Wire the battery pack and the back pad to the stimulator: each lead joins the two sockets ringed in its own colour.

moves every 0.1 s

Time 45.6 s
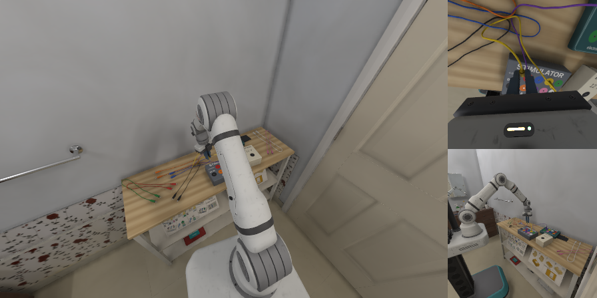C542 R477667411512599501567491574010e494551342 E482543

R524492550513504515500
R524494551514504515500
R524496551514504514500
R524498550514505514500
R524500550514505514500
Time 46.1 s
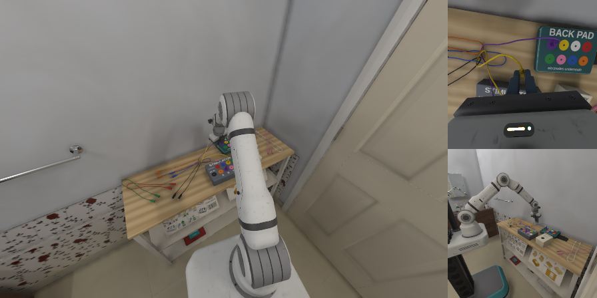C542 R490665437488596525575492566010e508553348 E482543

R524503550514504514500
R524506550514504515500
R523509550514504515500
R521513546514505515500
R518516539513505514500
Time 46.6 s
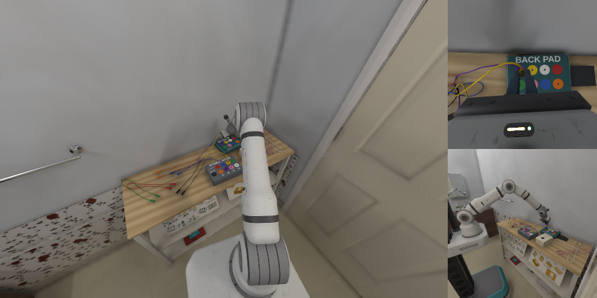C542 R502670462468581549581497558010e521565357 E482543

R512519527512504512500
R506519516510503510500
R501512506506501506500
R500504502
hold
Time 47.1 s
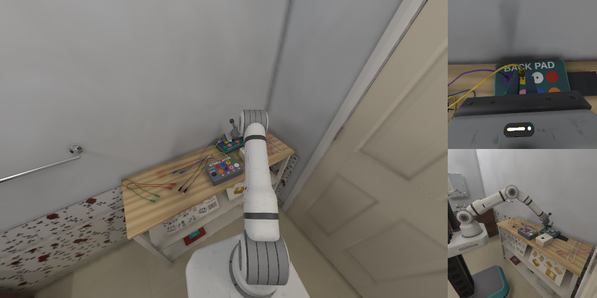C542 R505676468461571559583499556010e526575362 E482543

hold
hold
hold
R499499499
hold
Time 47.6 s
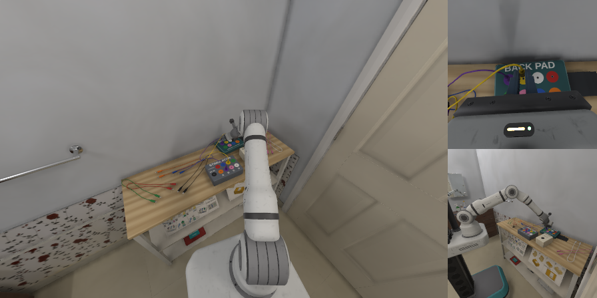C542 R505676468461571559583500556010e526575362 E482543

hold
hold
R501506499
R502513498
R502514498
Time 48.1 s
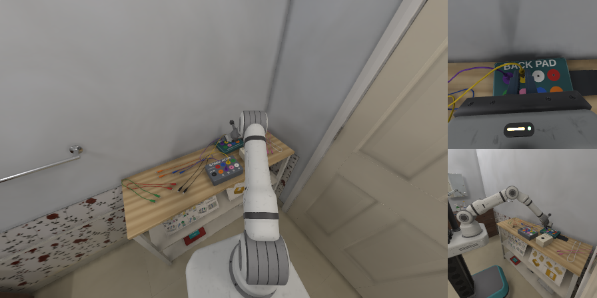C542 R505679467461571559583500556010e526576363 E482543

R501509499
R500505500
R499503501
R499504501
R499505500
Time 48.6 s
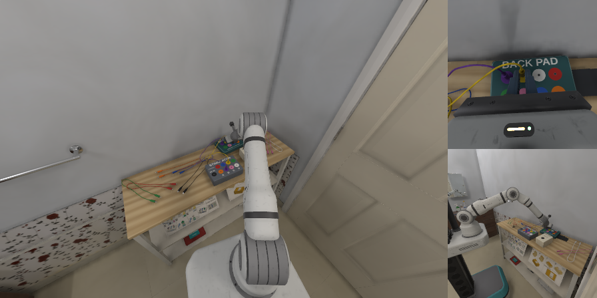C542 R505681468461571559583500556010e526578364 E482543

hold
R500503499
hold
hold
R500507499
R500511499
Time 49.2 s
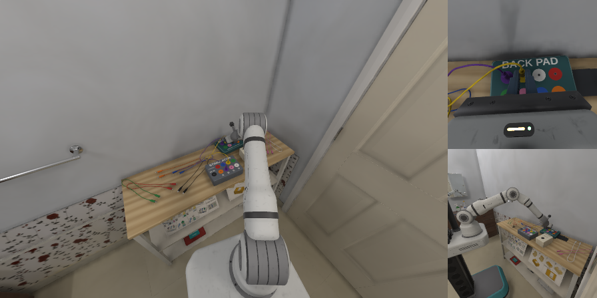C542 R505682468461570559583499556010e526579364 E482543

R500514500
R500513500
R500514500
hold
R500505499
